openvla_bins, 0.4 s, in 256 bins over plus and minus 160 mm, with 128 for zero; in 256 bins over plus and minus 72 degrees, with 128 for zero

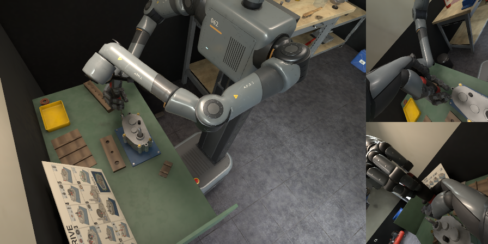R -249 -86 911, 76 58 -30, -64 59 -49, 5, tips 17 36 123, 24 57 125, 6 57 124, -14 58 121. L -260 -136 868, -11 54 83, 6 84 -54, 21, tips 18 -28 124, 25 -63 125, 6 -68 125, -13 -40 64. Base. Camera 1807, 10 -57 -82

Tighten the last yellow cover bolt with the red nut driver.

128 128 128 128 128 128 10 128 128 128 128 128 128 128 128 128 128 128 128 127 129 128 127 128 128 49 128 130 129 128 128 128 128 126 129 128 128 129 128 128 128
